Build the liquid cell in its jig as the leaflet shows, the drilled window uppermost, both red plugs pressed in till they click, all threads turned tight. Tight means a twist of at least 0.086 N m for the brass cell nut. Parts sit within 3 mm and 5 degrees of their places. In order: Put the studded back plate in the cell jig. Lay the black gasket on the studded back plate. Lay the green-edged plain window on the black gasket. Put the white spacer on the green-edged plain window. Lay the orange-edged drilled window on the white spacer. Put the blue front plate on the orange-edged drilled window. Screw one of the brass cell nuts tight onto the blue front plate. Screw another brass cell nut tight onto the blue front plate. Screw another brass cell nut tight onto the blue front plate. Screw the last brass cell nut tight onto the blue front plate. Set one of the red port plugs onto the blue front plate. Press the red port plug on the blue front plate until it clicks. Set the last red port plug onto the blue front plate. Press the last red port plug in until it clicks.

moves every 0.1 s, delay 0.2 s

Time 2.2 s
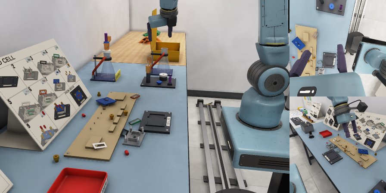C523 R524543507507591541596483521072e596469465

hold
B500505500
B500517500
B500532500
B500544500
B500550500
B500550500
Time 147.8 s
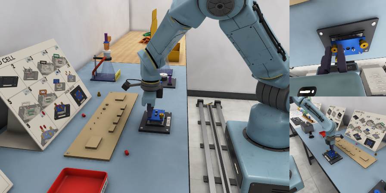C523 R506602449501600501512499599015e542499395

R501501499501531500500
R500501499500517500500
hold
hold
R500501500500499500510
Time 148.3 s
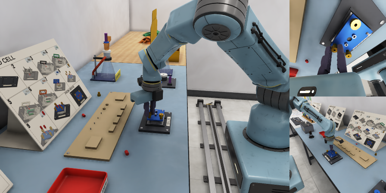C523 R507602448501600501580498560015e539509385

R500501500500499500506
hold
R499500500
R499500500500498500500
R500500501500488500500
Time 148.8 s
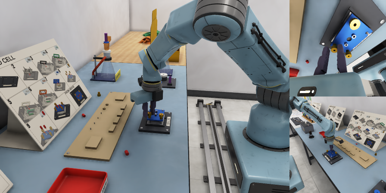C523 R507603448501600501581498559021e539509385

R500499502500475500500
R499499503500460500500
R497500503500449500500
R496500502500445500500
R495500501500443500500
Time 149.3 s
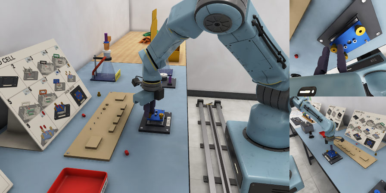C523 R507602449501600501554498584021e541504390

R495500500500443500500
R495500499500443500500
R496499498500444500500
R497499497500444500500
R498500496500443499500
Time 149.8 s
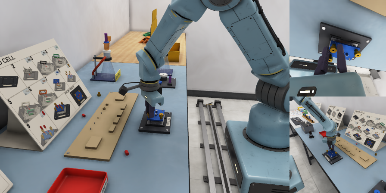C523 R505603449500600501463499593021e545493405

R498500496500444499500
R498500496500444500500
R500500496500444500500
R501500495500445500500
R502500496500444500500
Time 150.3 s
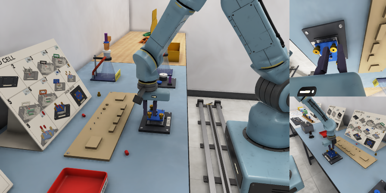C523 R503602447500600500400500502021e548488418

R502500497500444500500
R503500497500444500500
R504500497500445499500
R505500498500445500500
R505500499500445500500
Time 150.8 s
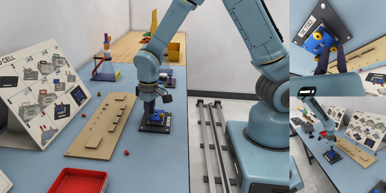C523 R504602445501600499450499413021e551485429

R505500501500444500500
R504500501500443500500
R504500502500444500500
R504500503500444500500
R503500504500444500500
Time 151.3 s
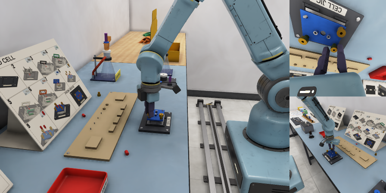C523 R506602444502600499550498414021e553484439

R502500504500444500500
R501500504500445500500
R500500505500444500500
R499500505500444500500
R498500504500445500500e502504517
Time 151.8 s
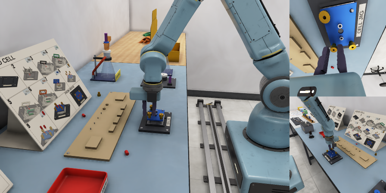C523 R508602446501600500600499502021e556484449

R497500503500446500500e502505517
R497500502500455500500
R497500501499468500489
R498500499499483499500
R500501500500495500500
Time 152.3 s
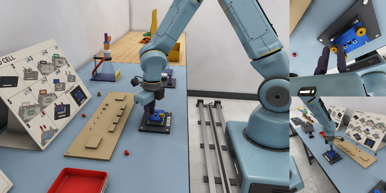C523 R507602448500600500553500585021e557486459

hold
R500501500500502500500
R501501499500512499500
R501501498500525500490
R501501498500539500500
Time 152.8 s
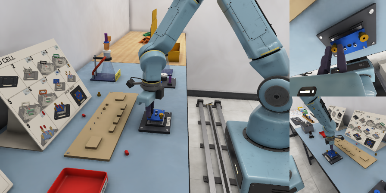C523 R506602448500600499540501592015e557487461

R502501497500551500500
R501501497500556500500
R501501496500556500500
R500501496500557500500
R499501496500557500500
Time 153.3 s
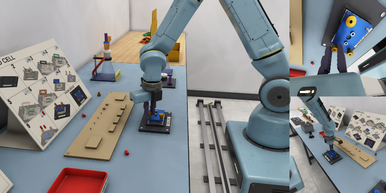C523 R507602447500600500588500548015e556485453

R498501497500557500500e494499477
R497501497500557500500
R497501498500556500500
R496501498500557500500
R496501499500557500500
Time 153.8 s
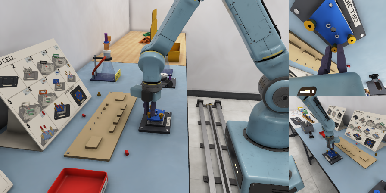C523 R507602445501600499579499439014e554484442

R496501500500557499500
R496501501500556499500
R496501502500557500500
R496501502500557500500
R497501503500557500500
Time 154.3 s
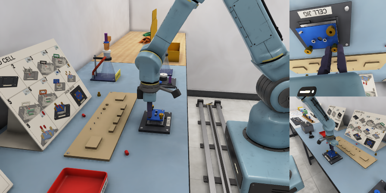C523 R505602445502600499485499401014e552484432

R497501503500556500500
R498501504500557500500
R499501504500557500500
R500501504500556500500e493508476
R501501504500556500500
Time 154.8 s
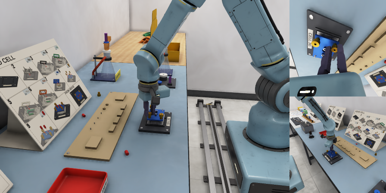C523 R504602446501600499406500466015e549486423

R501501503500557500500
R502501503500557500500
R503501502500556500500
R503501502500556500500
R503501501500556500500
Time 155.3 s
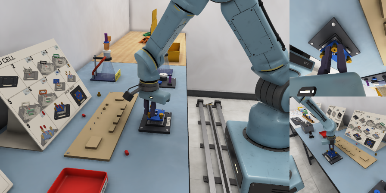C523 R504602448500600500425500566015e546491410

R503501500500556500500
R503501499500556500500
R503501499501556500500
R503501498501554500500
R502501498500544500500
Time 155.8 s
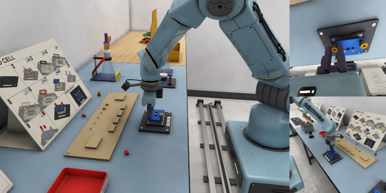C523 R506602449501600501521499598015e542500395

R501501498500531500500
R500501499500517500500
hold
hold
R500501500500500500510
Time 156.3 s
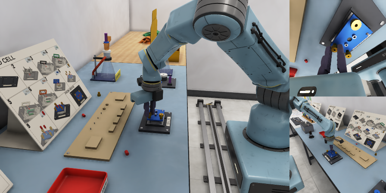C523 R507603448501600501579498561014e539509385

R500501500500500500506
hold
hold
R499500500500497500500
R500500501500487500500
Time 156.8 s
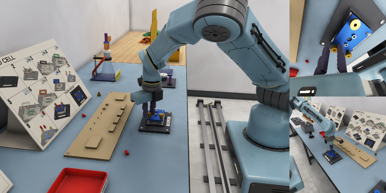C523 R507603448501600501580498560021e539509385

R500500502500474500500
R499500503500460500500
R497499503500449500500
R496499502500445500500
R495500501500445500500
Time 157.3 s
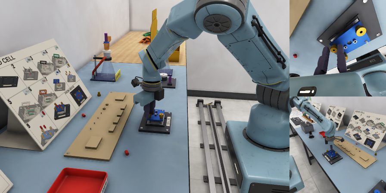C523 R507603449501600501553498585021e541504390

R495500500500445500500
R495500499500444500500
R496499498500445500500
R497500497500445500500
R498500497500444500500
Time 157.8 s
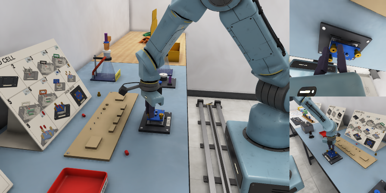C523 R504603449500600501453499588021e544494405

R498500496500444500500
R498500496500445499500
R500500495500445499500
R501500495500444500500
R502500496500445500500
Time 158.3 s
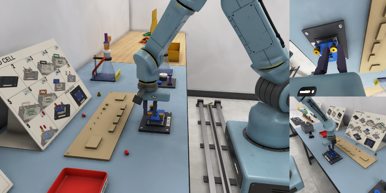C523 R503603447500600500400500504021e548488418

R502500497500445500500
R503500497500445500500
R504500497500446500500
R504500498500445500500
R505500500500445500500
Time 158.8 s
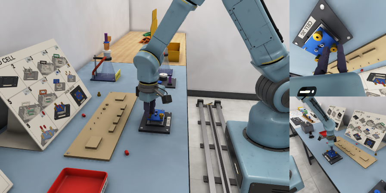C523 R504603445501600499439500421021e551485429

R505500500500445500500
R504500501500445500500
R504500502500446500500
R504500503500445500500
R503500503500444500500
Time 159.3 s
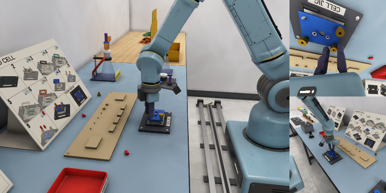C523 R506603444501600499547499412021e553484439

R502500504500445500500
R501500505500445500500
R500500505500445500500
R499500504500446500500
R498500503500456500500
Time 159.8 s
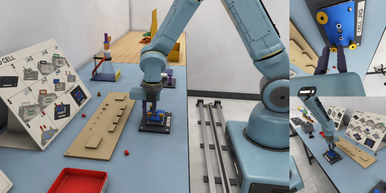C523 R508602446501600500600499496021e555484449

R498500501500469500489
R499500500500484500500
R500500500500494500500
hold
R500500500500503500500
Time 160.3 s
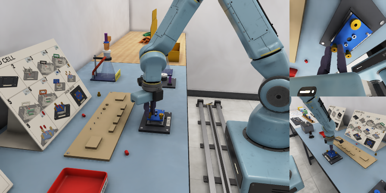C523 R507602447500600500579500562015e556485456

R500500499500513500500
R499501498500525500490
R499501497500540500500e497498483
R499501497500552500500
R499501497500558500500
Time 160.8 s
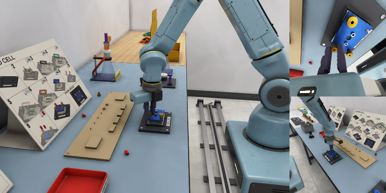C523 R507602447501600500589499546015e556485454

R498501497500558501500
R497501497500558501500
R496501498500559500500
R496501499500559500500
R496501500501559500500
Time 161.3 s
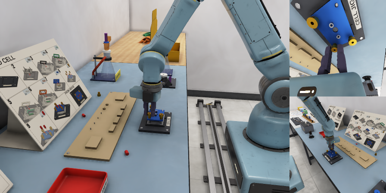C523 R507602445501600499585498448014e554484444

R496501500501559500500
R496501501500559500500e493502478
R496501502500559500500
R497501502500559500500
R497501503500559500500
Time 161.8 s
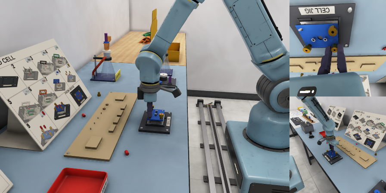C523 R506603445501600499504499400014e552484433

R498501503500559500500
R499501503500558500500
R500501503500559500500
R500501503500558500500
R501501503500559500500
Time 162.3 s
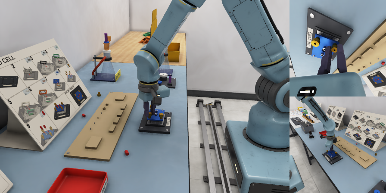C523 R504603446500600499408500462014e549486422

R501501503500557500500
R502501502500558500500
R502501502500558500500
R503501501500558500500
R503501501500558501500
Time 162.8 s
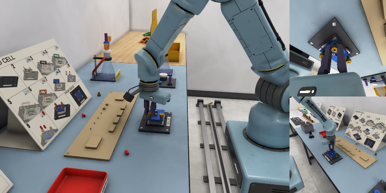C523 R504603448500600500423500564014e546491410

R503501500500558501500
R503501499500559500500e491524467
R503501498500557500500
R502501497500546500500
R501501498500533500500
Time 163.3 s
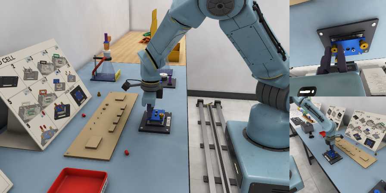C523 R506603449500600501522499598015e542500395

R500501498500518500500
R500501498500506500500
hold
hold
R500501498499509500500
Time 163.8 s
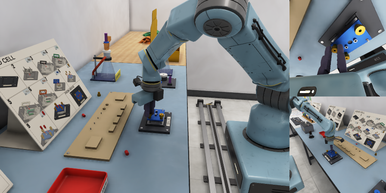C523 R507603448501600502568498573015e540507386

R500501497499517500500
R500501497500513500500
hold
R499501498499501500500
hold
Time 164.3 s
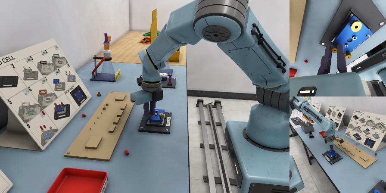C523 R507603448501600502579498562015e540510384

hold
R499501498499499500510
R499501498499499500506
hold
hold
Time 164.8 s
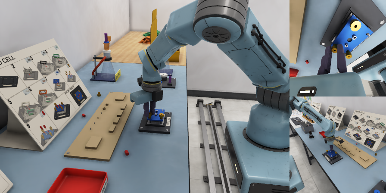C523 R507603448501600502580498560014e539510384

R499500499
R500495500500500500500
R500490502500498500504
R494487509501491498500
R486489518502481495500
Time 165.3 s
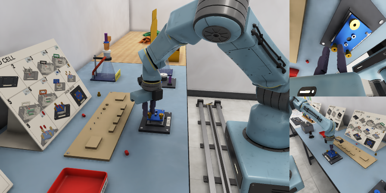C523 R507601448501600502580498560021e540509384

R476494529502470493500
R469498537503461491500
R464501541504456489500
R463502541504455489500
R462503544504454489500
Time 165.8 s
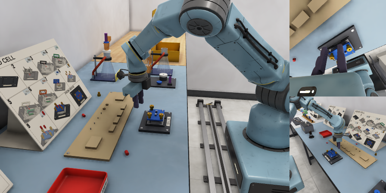C523 R495598462511599509540488591025e534508396

R463504543503455490500
R462505542503455490500
R461505543504455489500
R461506542504455489500
R461507542504455490500
